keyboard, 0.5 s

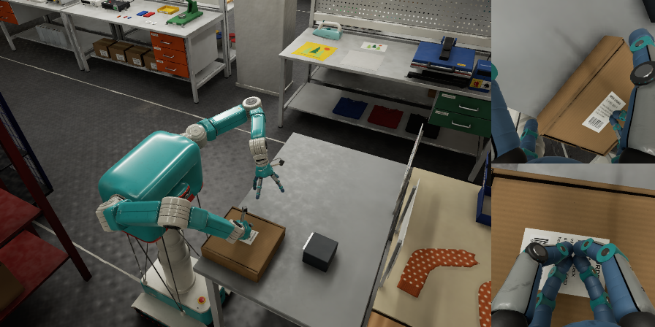R -30 1231 966, 23 74 63, 48 47 -74, 4, tips 0 -9 123, 9 0 124, 0 9 124, -9 0 123. L 73 1155 1133, 20 93 -31, 83 -33 -44, 126, tips 0 73 123, 96 0 108, 0 -73 123, -95 0 110. Base. Camera 2131, -2 66 75, 100 3 0

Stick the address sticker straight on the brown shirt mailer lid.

R> a61 r9 w49 e5 x1
